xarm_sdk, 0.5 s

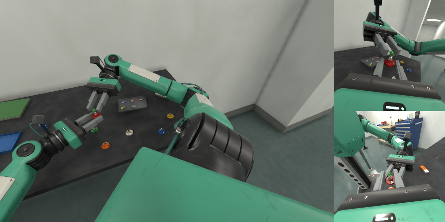R 480 -367 172, -19 93 -32, 98 21 1, 25. L 478 -358 135, -29 -96 0, -96 29 1, 30. Camera 86 -81 534, 28 -68 -68, -93 -37 0
right.set_servo_cartesian([479.5, -366.9, 171.9, 178.9, -71.5, 102.9])
right.set_gripper_position(196)
left.set_servo_cartesian([478.3, -358.4, 134.8, 59.0, -89.5, 14.3])
left.set_gripper_position(235)

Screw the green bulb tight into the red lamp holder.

right.set_servo_cartesian([483.3, -363.3, 179.9, 180.6, -55.2, 128.3])
left.set_servo_cartesian([478.0, -357.9, 134.5, 58.0, -89.5, 15.3])
left.set_gripper_position(159)
